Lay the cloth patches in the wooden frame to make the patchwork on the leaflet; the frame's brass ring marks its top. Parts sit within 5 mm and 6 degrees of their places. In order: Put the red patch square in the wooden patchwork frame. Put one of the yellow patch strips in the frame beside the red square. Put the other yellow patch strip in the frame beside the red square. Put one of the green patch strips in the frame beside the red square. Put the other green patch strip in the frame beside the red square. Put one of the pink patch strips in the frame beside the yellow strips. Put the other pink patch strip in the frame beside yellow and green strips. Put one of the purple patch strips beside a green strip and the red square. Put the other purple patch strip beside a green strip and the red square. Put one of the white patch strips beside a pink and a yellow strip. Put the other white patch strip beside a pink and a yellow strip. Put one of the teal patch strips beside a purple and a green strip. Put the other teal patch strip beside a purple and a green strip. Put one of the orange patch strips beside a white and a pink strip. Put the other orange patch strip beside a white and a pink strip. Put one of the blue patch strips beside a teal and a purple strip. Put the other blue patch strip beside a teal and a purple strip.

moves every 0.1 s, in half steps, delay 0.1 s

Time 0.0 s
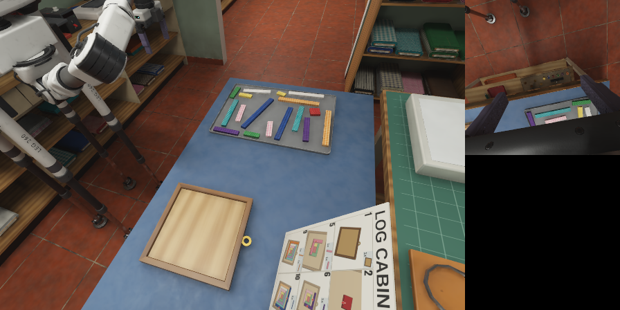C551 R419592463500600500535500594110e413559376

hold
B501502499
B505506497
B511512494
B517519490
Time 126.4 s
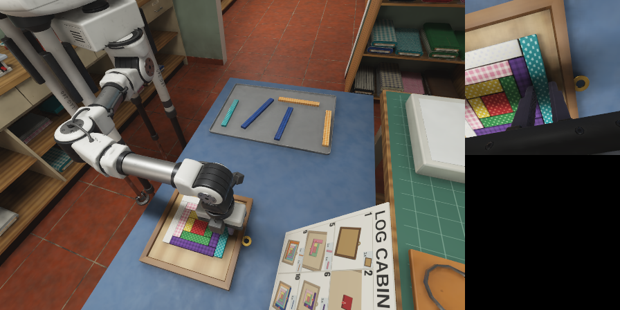C551 R479652306500600499596500472020e395592343

hold
hold
R500500500500500500510
R500500500500500500504
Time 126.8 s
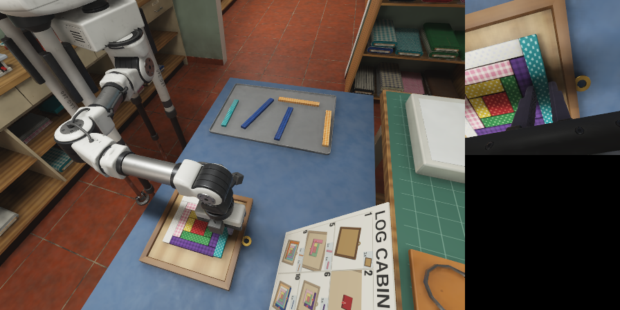C551 R479652306499600500596501472020e396592343

hold
hold
hold
hold
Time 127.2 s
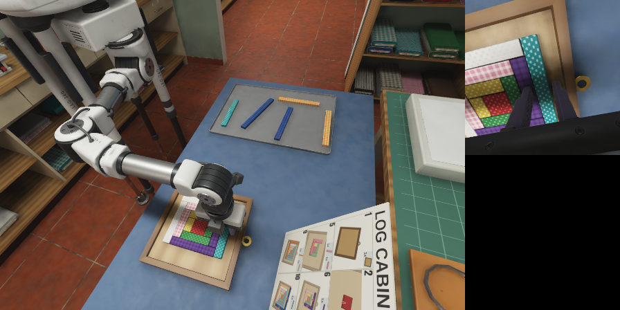C551 R479652306499600500596501472024e396592343

hold
hold
R499484502500500500508
R500468511
R501456539e488482502
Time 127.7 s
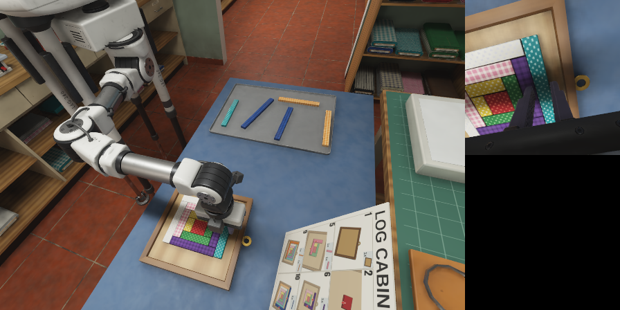C551 R479649307499600500596501472024e395590343

R502454568e477484504
R502464591
R503478605500502500500
R501492613
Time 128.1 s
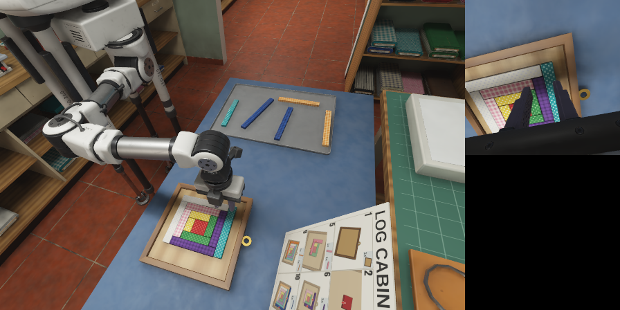C551 R479641325500600499596500471032e390587344

R501496613
R501498613
R503500614
R503502614
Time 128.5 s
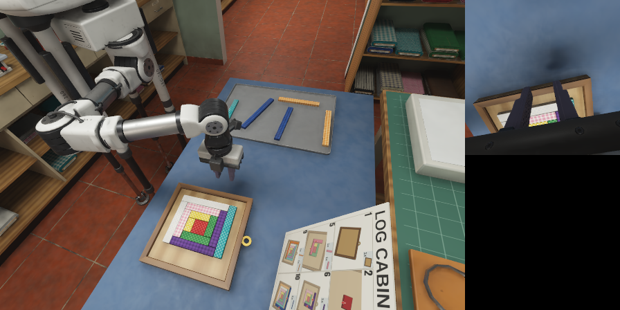C551 R479640348500600499596500471032e389585344

R503502614502502501500
R501500613
R502500611e534498497
R504500612500500500500e545496497
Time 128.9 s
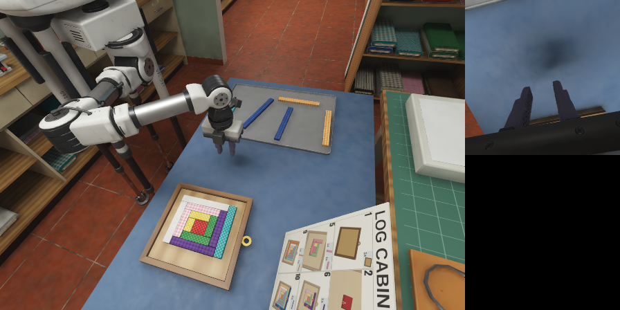C551 R480641375500600499595500470032e394584343

R504502612e555492499
R502500611e561494499
R501500613
R501500613502502501500
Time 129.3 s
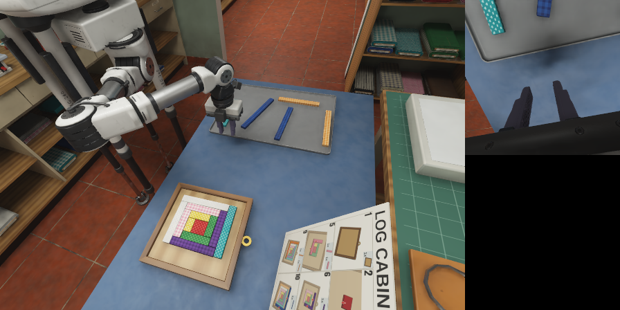C551 R480640396500600499595500470032e406582343

R502502611
R502502611
R502504611500500500500
R504506606
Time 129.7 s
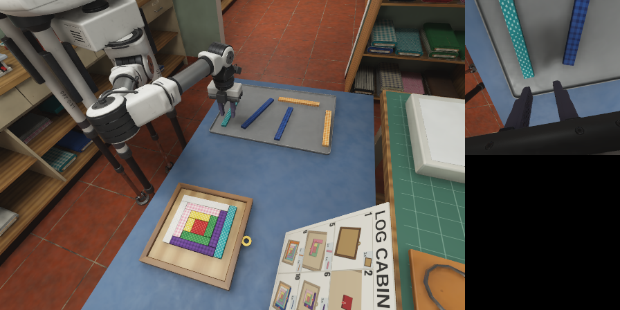C551 R481641422500600499595500469032e427579347

R504510597
R501512572
R501514546
R501510520
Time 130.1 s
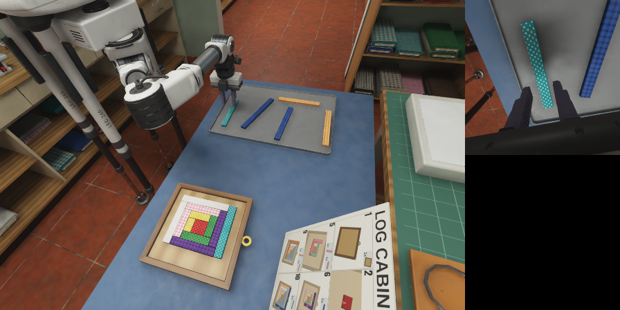C551 R481643435500600499595500469032e443577354

hold
hold
hold
R500514500
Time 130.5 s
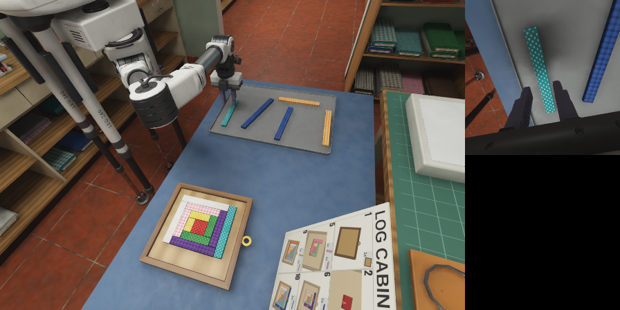C551 R481644436500600499595500469032e444578354

R500530500501502498500
R500546500
R500550500
R500542500e505530498
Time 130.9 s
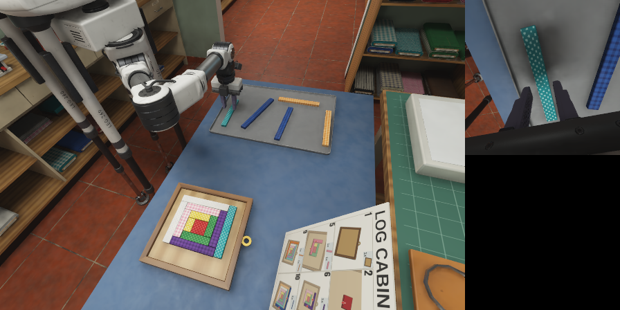C551 R481652436500600500595500468032e445582354

R500526500e502520496
R500512500
hold
hold
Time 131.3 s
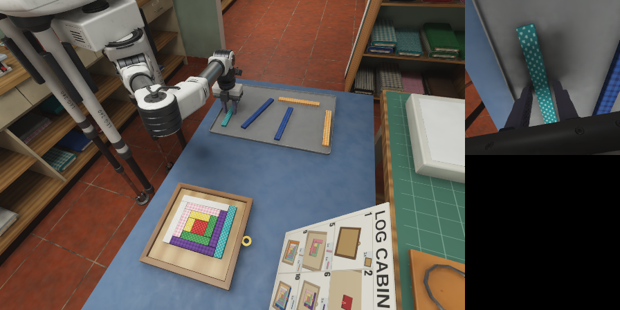C551 R481656436500600500595500468032e445584353

hold
R500500500500500500468
hold
hold
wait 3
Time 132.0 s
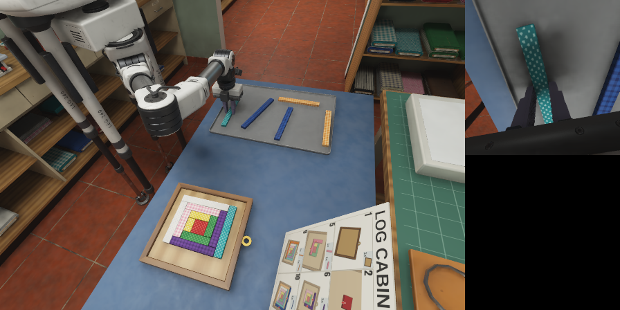C551 R481656436500600500595500468020e445584353

R500492500
R499476497500502500500
R497456486500508500500
R495438465500516500500
R487436441502522501500
